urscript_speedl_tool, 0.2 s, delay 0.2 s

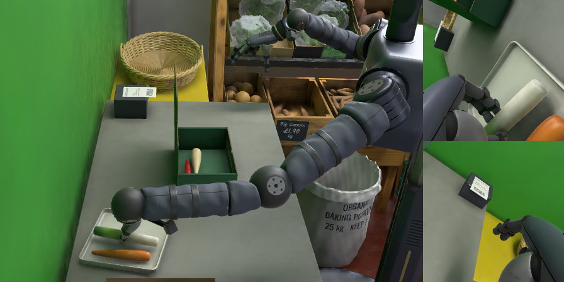R 173 773 1774, -21 98 2, -97 -21 8, 96, tips 15 -12 123, 23 106 124, 6 107 126, -10 40 66, -21 39 60. L -165 917 1045, -33 94 11, -21 4 -98, 17, tips 15 -30 124, 23 -61 126, 6 -61 125, -10 -42 56, -22 -42 51. Base. Camera 954, 3 52 85, 100 -5 0

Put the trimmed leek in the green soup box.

speedl(in_tool([0.000, 0.000, 0.000, 0.00, 0.00, 0.00]), a=5) # right
rq_move(0) # right
set_thumb([0.000, 0.000, 0.000]) # right
set_index([0.000, 0.000, 0.000]) # right
set_middle([0.000, 0.000, 0.000]) # right
set_ring([0.000, 0.000, 0.000]) # right
set_little([0.000, 0.000, 0.000]) # right
speedl(in_tool([0.027, -0.060, -0.187, -0.11, -0.02, -0.29]), a=5) # left
rq_move(250) # left
set_thumb([0.007, -0.013, -0.004]) # left
set_index([-0.004, 0.005, 0.000]) # left
set_middle([0.000, 0.000, 0.000]) # left
set_ring([0.000, 0.000, 0.000]) # left
set_little([0.000, 0.000, 0.000]) # left
set_base([0.000, 0.000, 0.00])
